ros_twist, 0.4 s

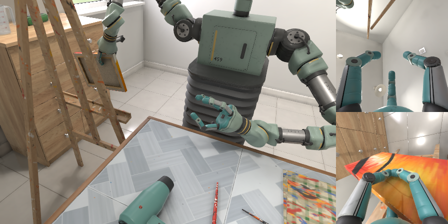R 191 -586 154, -15 -45 -88, 61 66 -44, 0, tips 0 -7 146, 6 1 145, -8 6 147. L 426 -15 200, 36 -83 43, 53 -20 -83, 58, tips 0 37 146, 32 -18 146, -32 -19 146. Camera 1013 120 559, -77 -32 -55, -42 91 5

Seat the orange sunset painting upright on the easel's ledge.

right_twist: {linear: {x: 0.057, y: -0.032, z: -0.056}, angular: {x: -0.34, y: -0.03, z: 0.29}}
right_gripper: {position: 0.025}
right_thumb: {thumb_x: 0.000, thumb_y: 0.000, thumb_z: 0.000}
right_index: {index_x: 0.000, index_y: 0.000, index_z: 0.000}
right_middle: {middle_x: 0.000, middle_y: 0.000, middle_z: 0.000}
left_twist: {linear: {x: 0.000, y: 0.000, z: 0.000}, angular: {x: 0.00, y: 0.00, z: 0.00}}
left_gripper: {position: 0.058}
left_thumb: {thumb_x: 0.000, thumb_y: 0.000, thumb_z: 0.000}
left_index: {index_x: 0.000, index_y: 0.000, index_z: 0.000}
left_middle: {middle_x: 0.000, middle_y: 0.000, middle_z: 0.000}
